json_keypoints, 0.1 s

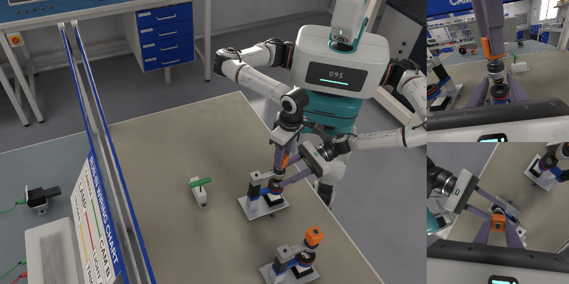R 491 -125 233, -1 0 -100, 91 -42 -1, 35. L 492 -123 142, 61 -75 -27, -77 -63 0, 52. Base. Camera 1295 -134 1135, -66 -19 -73, -28 96 1
{"right": {"points": [492.0, -125.0, 352.9, 466.0, -113.0, 233.2, 515.9, -136.4, 232.7]}, "left": {"points": [419.0, -33.9, 174.9, 464.1, -146.2, 142.4, 520.1, -100.5, 142.3]}, "base": [0.0, 0.0, 0.000]}

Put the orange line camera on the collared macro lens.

{"right": {"points": [492.0, -125.0, 353.2, 481.8, -120.4, 233.3, 499.9, -128.9, 233.1]}, "left": {"points": [418.7, -32.9, 174.8, 479.4, -132.6, 142.4, 504.3, -112.2, 142.5]}}
